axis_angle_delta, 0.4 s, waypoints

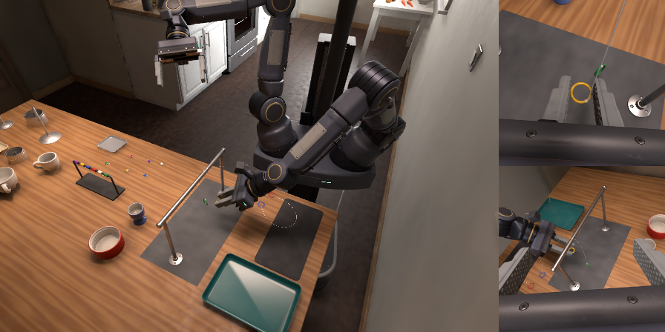R 269 -419 393, 78 34 -53, 32 -94 -12, 110. L 424 -267 94, 8 -78 -62, -100 -10 0, 24. Camera 951 -61 781, -70 -16 -69, -24 97 2

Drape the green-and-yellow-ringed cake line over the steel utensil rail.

right rotation: -0.59 -0.80 0.13 0.1
left position: 0.0 0.0 0.0; gripper: 1.9
